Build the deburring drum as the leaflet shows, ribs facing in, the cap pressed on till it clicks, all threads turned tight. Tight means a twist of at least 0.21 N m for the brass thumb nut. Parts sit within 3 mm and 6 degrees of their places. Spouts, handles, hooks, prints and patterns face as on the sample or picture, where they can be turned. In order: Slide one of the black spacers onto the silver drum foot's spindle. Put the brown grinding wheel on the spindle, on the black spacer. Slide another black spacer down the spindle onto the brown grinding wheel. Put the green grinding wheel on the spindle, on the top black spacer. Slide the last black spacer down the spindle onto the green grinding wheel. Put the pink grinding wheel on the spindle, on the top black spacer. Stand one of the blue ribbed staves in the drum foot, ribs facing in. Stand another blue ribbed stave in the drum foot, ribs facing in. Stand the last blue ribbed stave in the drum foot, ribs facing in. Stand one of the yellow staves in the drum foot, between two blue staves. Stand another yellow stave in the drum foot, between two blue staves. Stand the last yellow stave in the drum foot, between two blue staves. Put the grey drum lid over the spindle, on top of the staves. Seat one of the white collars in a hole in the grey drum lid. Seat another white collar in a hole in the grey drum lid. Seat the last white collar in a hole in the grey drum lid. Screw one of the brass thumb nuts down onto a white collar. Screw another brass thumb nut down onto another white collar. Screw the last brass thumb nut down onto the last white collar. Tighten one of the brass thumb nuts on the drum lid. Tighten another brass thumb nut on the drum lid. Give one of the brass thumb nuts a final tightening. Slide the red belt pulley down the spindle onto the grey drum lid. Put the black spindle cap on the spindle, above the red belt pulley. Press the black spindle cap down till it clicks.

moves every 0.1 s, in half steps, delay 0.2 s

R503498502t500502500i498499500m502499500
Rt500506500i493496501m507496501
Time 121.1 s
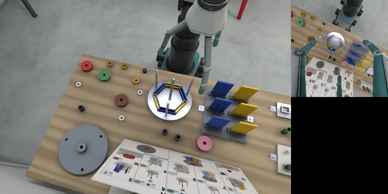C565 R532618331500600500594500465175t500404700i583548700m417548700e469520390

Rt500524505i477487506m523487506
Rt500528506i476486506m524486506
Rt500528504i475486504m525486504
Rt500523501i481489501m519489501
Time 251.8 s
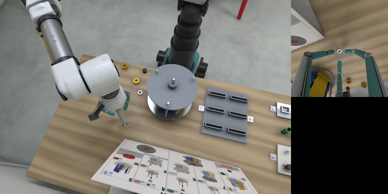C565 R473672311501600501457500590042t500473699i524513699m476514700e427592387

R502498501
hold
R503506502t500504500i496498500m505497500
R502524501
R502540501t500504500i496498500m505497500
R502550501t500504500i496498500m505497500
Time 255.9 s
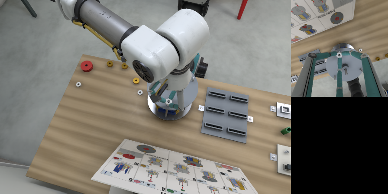C565 R516643312500600500458500591016t500484699i513507699m489507699e448577368

hold
R502500504
R502502504
R504506505
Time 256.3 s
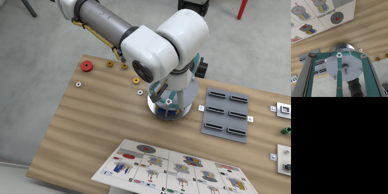C565 R516643312500600500458500591016t500484699i513507699m489507699e448577368

R502508504
R502510504
R503512502
R503512502
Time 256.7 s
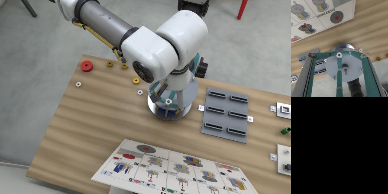C565 R516644312500600500458500591016t500484699i513507699m489507699e448577369

R502512501
R502512501
R502514501
R504514501
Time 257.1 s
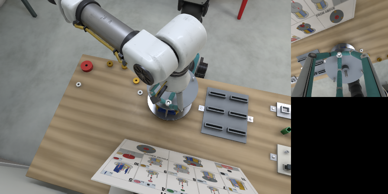C565 R516646312500600500457500591016t500484699i513507699m489507699e448578369

R504514501
R504512501
R502510501
hold
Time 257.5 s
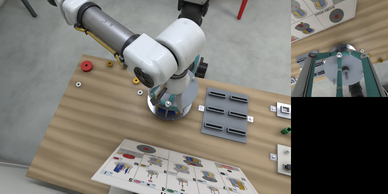C565 R516649312500600500458500591016t500484699i513507699m489507699e448580368

hold
Rm504497499
R502498501
hold
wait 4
